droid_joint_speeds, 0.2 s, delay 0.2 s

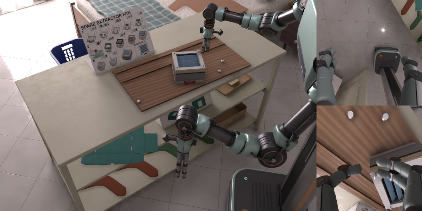R joints 21 37 69 35 -93 -101, 499 -516 135, 1 1 -100, 2 100 1, 26, tips 0 -22 129, 12 21 131, -12 21 130. L joints 21 14 94 15 -115 91, 512 318 192, 0 0 -100, 0 -100 0, 126, tips 0 75 145, 12 -74 147, -12 -74 147. Torso joints 853. Base. Camera 450 1028 1214, 15 -68 -71, -98 -20 -2

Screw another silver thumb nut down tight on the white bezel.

[-0.63, 0.31, 0.12, 0.42, 0.47, -1.17, 0.79, 0.000, 0.000, 0.000, 0.000, 0.000, 0.000, 0.000, 0.000, 0.000, 0.00, 0.00, 0.00, -0.01, 0.00, 0.00, 0.00, 0.000, 0.000, 0.000, 0.000, 0.000, 0.000, 0.000, 0.000, 0.000, 0.000, 0.000, 0.000, 0.00]
